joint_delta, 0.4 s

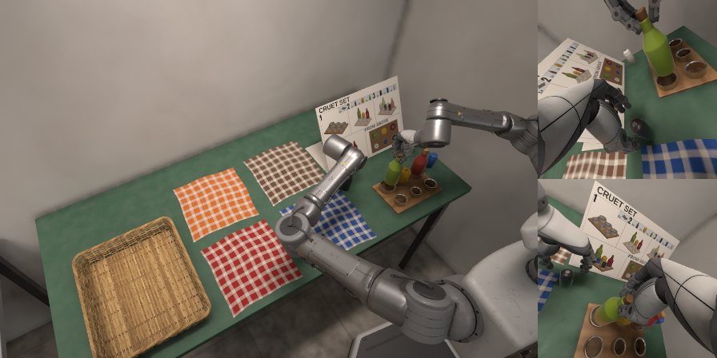R joints 74 49 -54 106 -125 96 -104, 621 -115 206, -3 1 -100, 98 -20 -3, 13, tips 16 33 134, 25 62 135, 7 63 135, -11 58 131. L joints 62 37 -55 95 72 -62 0, 695 31 107, 0 0 -100, -45 89 0, 61, tips 12 -12 134, 25 -89 135, 7 -89 135, -11 -90 131. Torso joints 690. Base. Camera -28 629 1165, 59 -21 -78, -36 -93 -1

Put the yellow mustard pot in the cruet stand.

R485498484503483483509487t493519493i499490496m500492496r500500500 L501501501501501499501500t500501500i500499500m500500500r500501500 T498 B500500500
